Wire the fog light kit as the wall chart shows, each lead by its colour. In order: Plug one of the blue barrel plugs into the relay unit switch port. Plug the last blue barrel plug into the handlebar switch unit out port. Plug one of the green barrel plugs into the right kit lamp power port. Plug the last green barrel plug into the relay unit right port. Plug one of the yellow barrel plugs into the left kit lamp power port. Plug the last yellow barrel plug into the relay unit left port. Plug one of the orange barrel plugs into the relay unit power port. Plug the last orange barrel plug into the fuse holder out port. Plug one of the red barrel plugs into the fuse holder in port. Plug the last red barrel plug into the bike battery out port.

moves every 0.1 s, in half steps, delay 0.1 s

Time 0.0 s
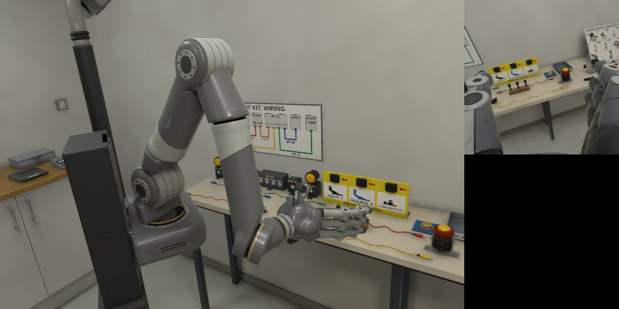C518 R552607449579507561559519422152t500408676i530590678m500590678r470590678e480508432

hold
R500496500
R500488500e500488500
R500476502e502474498
R500464500e502464500
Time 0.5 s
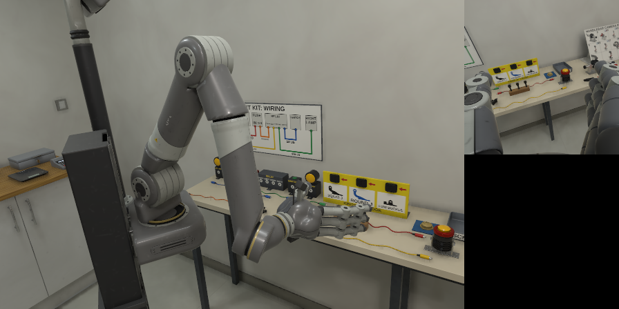C518 R552604449579507561559519422152t500408676i530590678m500590678r470590678e480505432

R500454500e496456504
R500448500e493452507
R498454500e496456502
R498458500e498458500
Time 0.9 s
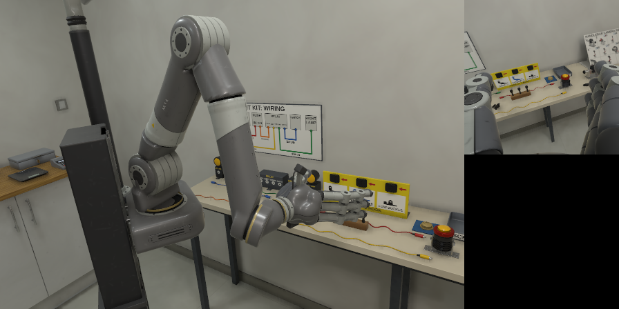C518 R552595449579507561559519422152t500408676i530590678m500590678r470590678e479497433

R500458500e500458500
R500460500e502460500
R500460500e500460500
R500462500e502462498
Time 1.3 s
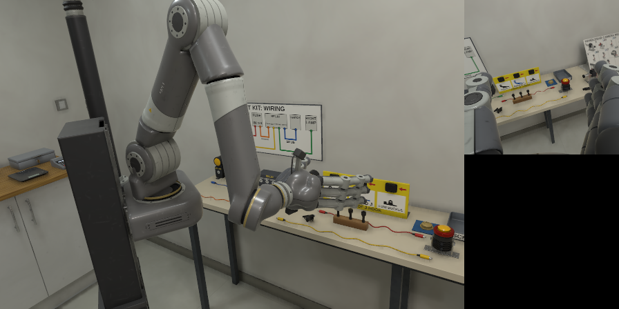C518 R551585449579507561559519422152t500408676i530590678m500590678r470590678e479488433

R500460500e502460498
R500458500e500458500
R500458500e500458500
R500460500e500460500
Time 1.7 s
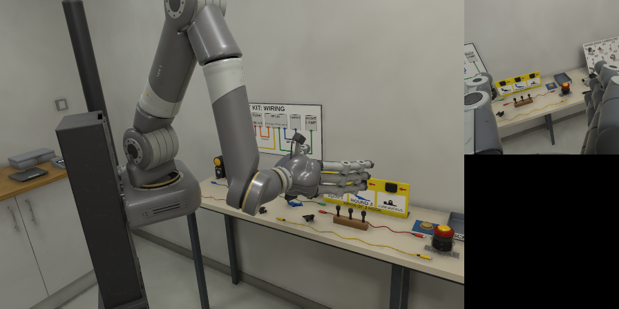C518 R552575449579507561559519422152t500408676i530590678m500590678r470590678e479477433

R500462500e502462498
R500464500e504464496
R500470500e509468491
R500482500e507480493
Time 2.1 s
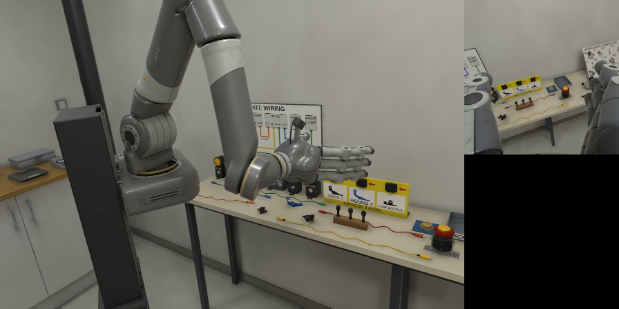C518 R552567449579507561559519422152t500408676i530590678m500590678r470590678e480468432

hold
hold
hold
hold
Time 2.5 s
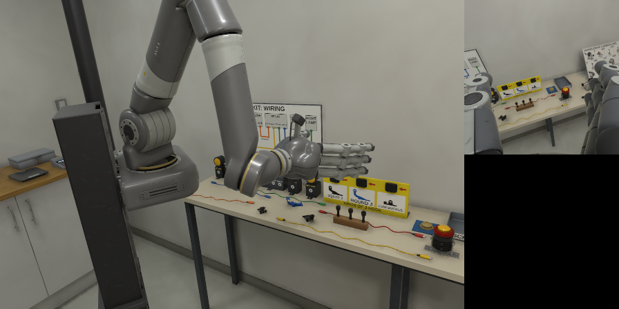C518 R552567449579507561559519422152t500408676i530590678m500590678r470590678e480468432

hold
B500500501
B502500506
B505500514
R502500502 B507500523
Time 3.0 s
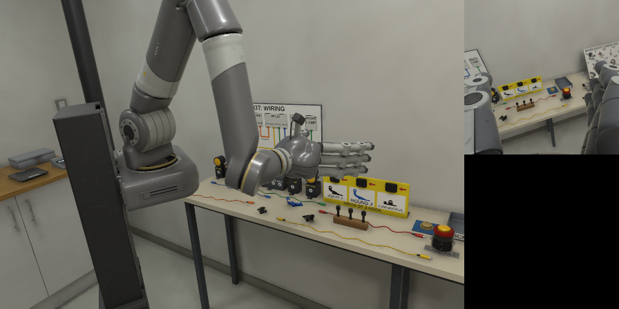C518 R552566452578507563561519423152t500408676i530590678m500590678r470590678e482468433

R502500504 B509500531
B512500539
B515501547
R502500504 B517501554
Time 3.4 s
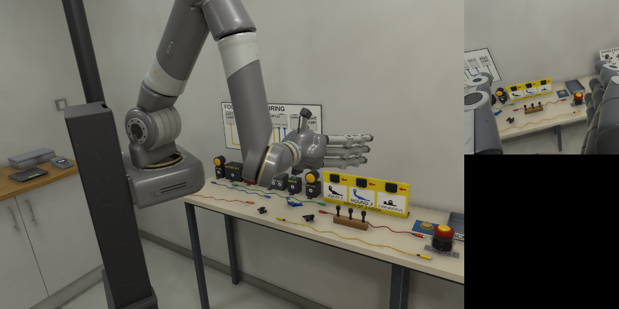C518 R557566467571507570568519429152t500408676i530590678m500590678r470590678e487468440

B519501559
B521501564
B522501569
B523502574
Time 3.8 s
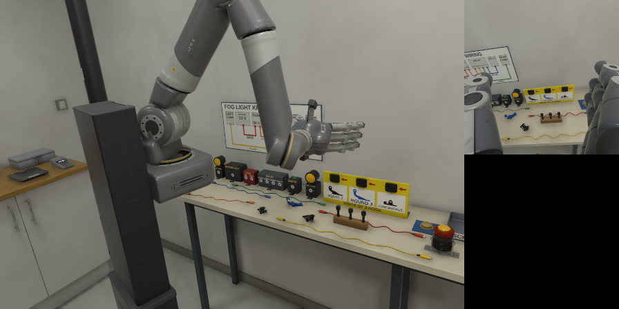C518 R561566497557507582580519443152t500408676i530590678m500590678r470590678e497467456

B525502577
R498500502 B525502577
B525502579
B525502580
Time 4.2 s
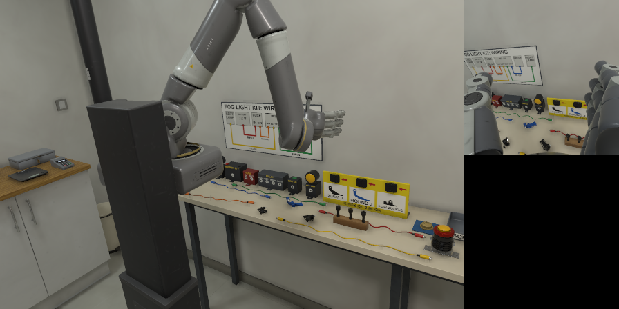C518 R557567540532507594593519467152t500408676i530590678m500590678r470590678e507467486

B525502578
B525502577
B524502574
B523502571
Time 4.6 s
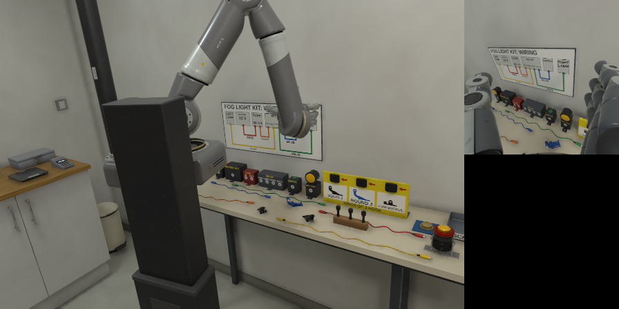C518 R546567572511507599597519488152t500408676i530590678m500590678r470590678e508467505

B521502566
B520501561
B518501555
B516501550
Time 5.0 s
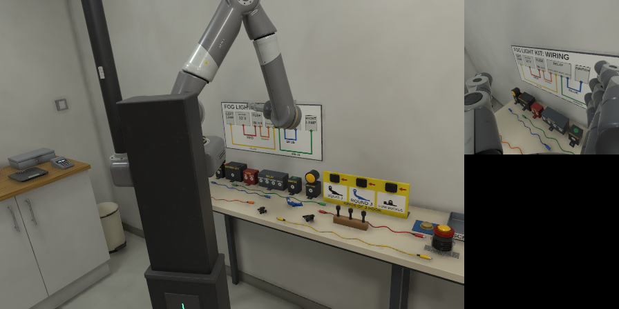C518 R529567599491507599598519507152t500408676i530590678m500590678r470590678e506467527

B513501543
B511501535
R502498496 B508501527
B506501518
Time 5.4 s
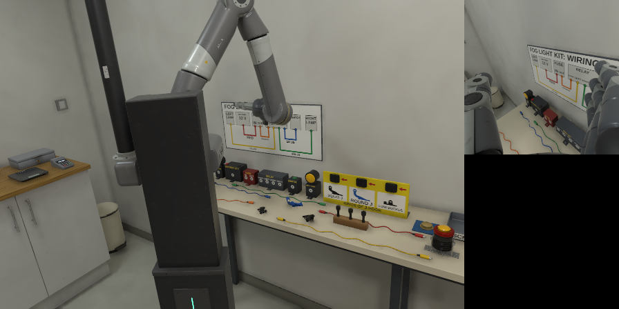C518 R516566614479507598596519519152t500408676i530590678m500590678r470590678e502467541

R504500498 B503501509
hold
R500500498
hold
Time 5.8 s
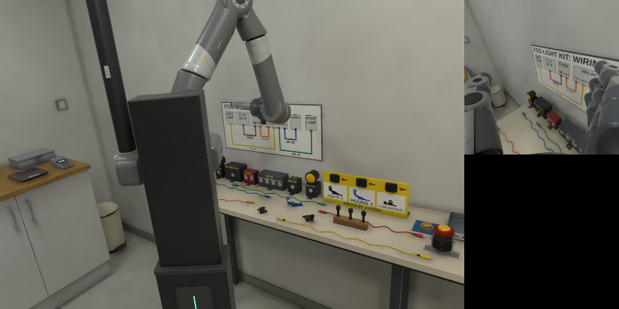C518 R514567616477507597596519522152t500408676i530590678m500590678r470590678e501468544

hold
hold
hold
B500500500
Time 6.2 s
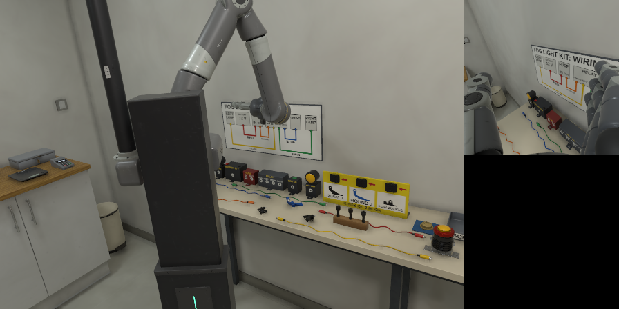C518 R514567616477507597596519522152t500408676i530590678m500590678r470590678e501468544

Ri500506497r500506497
Ri500517492r500517492
Ri500522488r500522488
Ri500522487r500522487
Ri500517488r500517488
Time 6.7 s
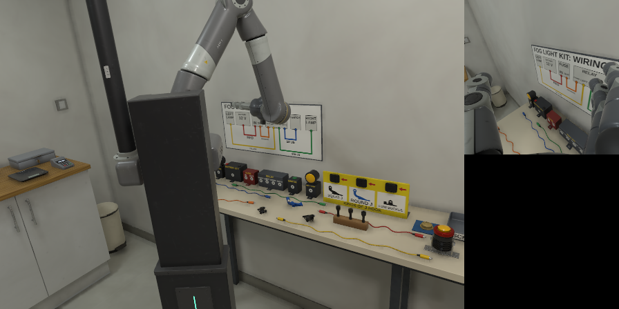C518 R514567616477507597596519522152t500408676i530608669m500590678r470608669e501468544

Ri500513490r500513490
hold
hold
R502510502497502506500t500504500m500496500
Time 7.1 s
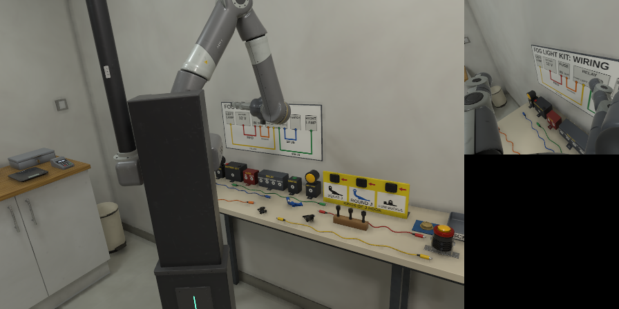C518 R514567616477507597596519522152t500407676i530624658m500590678r470624658e501468544

R504522502491506513500t500512500m500488500
R508534503488508519500
R510542503484512523500t500510499m500490499
R510550501480514528500t500508499m500490499
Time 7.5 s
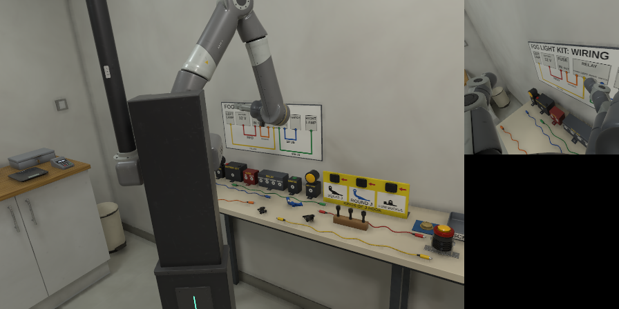C518 R515572616480511597594532515137t500418676i530624657m500578679r470624657e502470547

R508556501477516532500t500507500m500489500
R510562499475518534500t500507500m500488500
R510564499475520536500t500507500m500487500
R510568497475522536500t500507500m500488500
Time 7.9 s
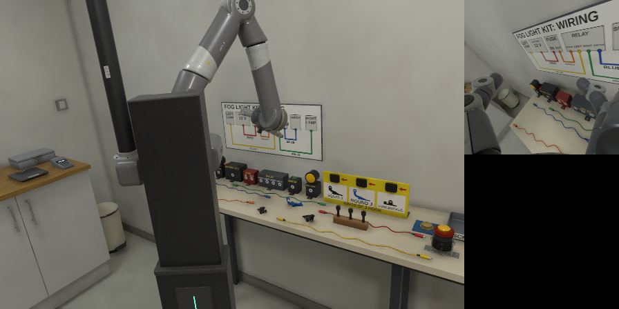C518 R517584617487522597585553500118t500426676i530624657m500567678r470624657e503473552

R508568495473522536500t500508500m500488500
R505568494473524536500t500508499m500488500
R504566496475524534500t500509500m500488496
R504566496475524534500t500509500m500488490
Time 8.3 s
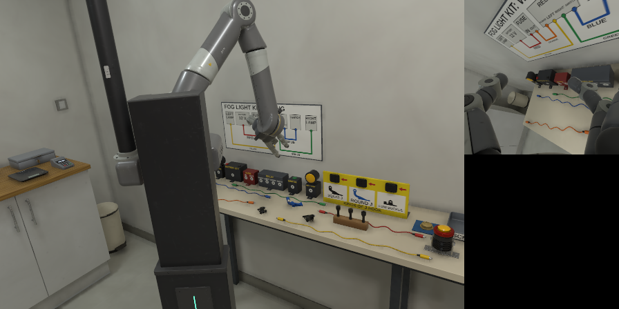C518 R519600616494538592564573475095t500434676i530624657m500552678r470624657e503477560

R502566498473526534500t500510500m500487483
R500566500473526534500t500510500m500489487
R498568502473526532500t500510500m500489492
R497568506473528532500t500511493m500490497
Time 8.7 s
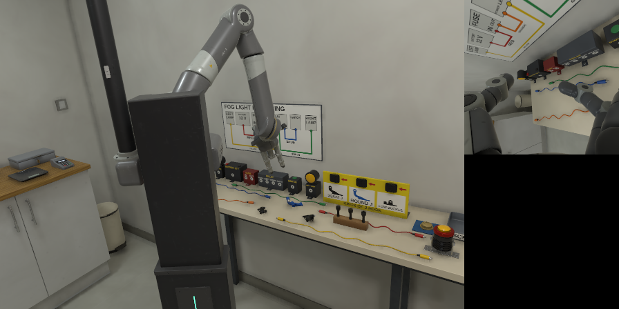C518 R520615615498553585535580451067t500444676i530624657m500535662r470624657e501482568

R495566512473528532500t500512489m500489499
R492564521470528529500t500512485m500495500
R490564529468530527500t500513487m500495500
R489562541468530525500t500510492m500496500
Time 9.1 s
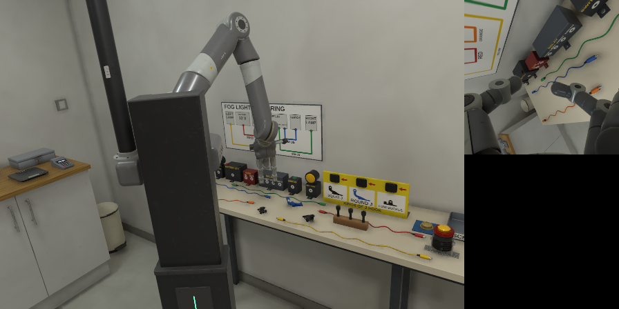C518 R519633618499571570499570429038t500461664i530625657m500523660r470624657e495488580

R488560549466530521500t500507496m500496500
R489552557465530515500t500505499e459512534
R487546559467528511500t500505500
R490538549468524505500t500506501
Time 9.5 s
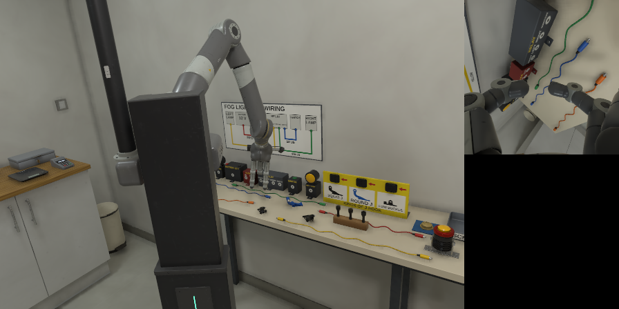C518 R517645628499585553475551418026t500470657i530625657m500519660r470624657e489491586

R495528537472522500500t500505501
R492524529476520498500t500505500
R494524523478516496500t500500499m500499500e555516481
R499520516482514496500t500502499i500498501m500495498r500498501e595520456
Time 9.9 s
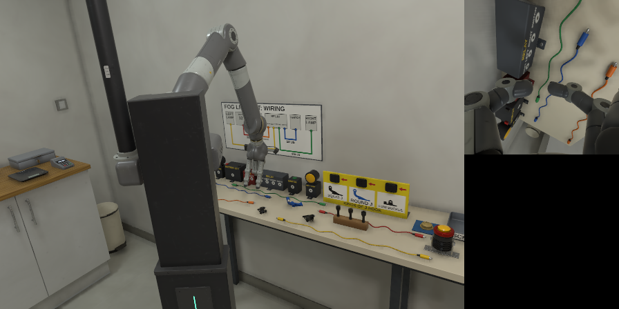C518 R515652636505594534459533415020t500476658i530625657m500519660r470624657e487494589

R507508511486512495500t500499500i500500499m500499500r500500499
R505504508486512495500t500503499i500499500m500496498r500499500
R499506506486510495500t500502500i500502498m500503501r500502498
R495510506486510495500
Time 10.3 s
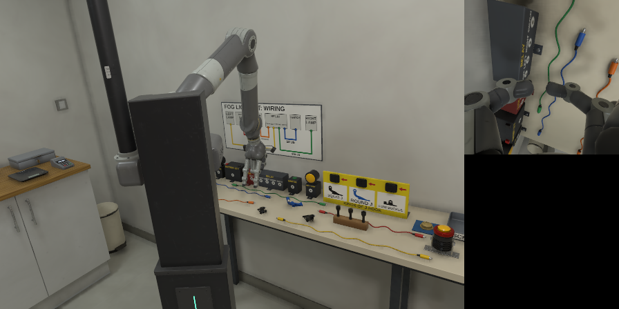C518 R515655639511597521452523416017t500476657i530623658m500516659r470623658e505499581

R498514500479516494500t500501501
R499518490469522491500
R497516482461524487500
R494514474458526483500
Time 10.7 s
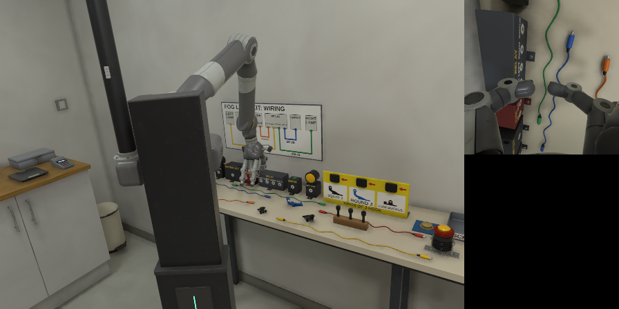C518 R515658638517599503442512419017t500478658i530624657m500519660r470624657e504505586

R491510469460524483500
R491506469463520485500
R494506470467514487500
R494506476473512488500e482548528
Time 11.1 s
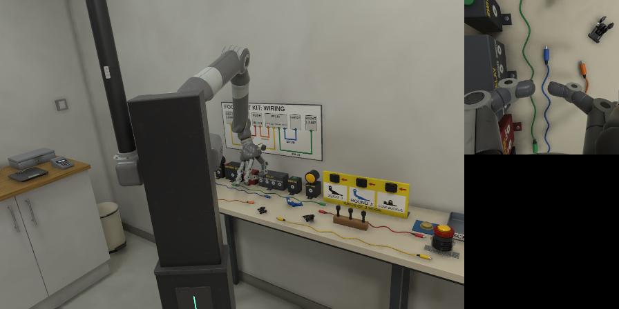C518 R513660630525591467428495430017t500478658i530624657m500519660r470624657e495518597

R495506482477510490500e493544517
R497506486483506491500e495536512
R497506490490502495500e497524508
hold
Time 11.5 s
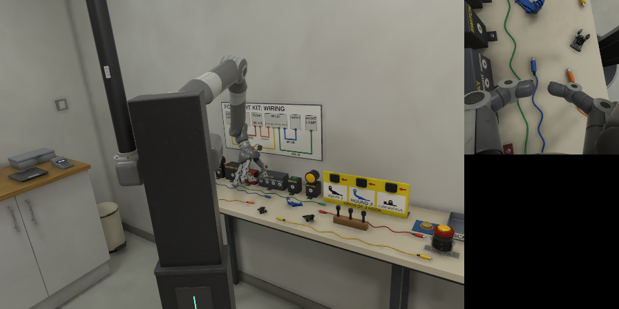C518 R512661626529583452424490436017t500478658i530624657m500519660r470624657e494525600

hold
hold
hold
R502502498
R509516493e516518497
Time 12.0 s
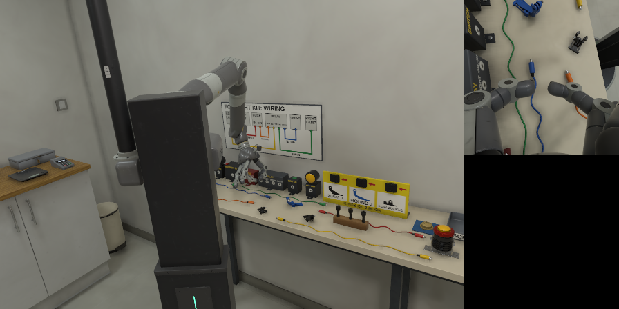C518 R512662626529583452424489436017t500478658i530624657m500519660r470624657e494526600

R517532489500502500500e528534494
R521542484e527536492
R521542486e518534497
R521540484e512532499
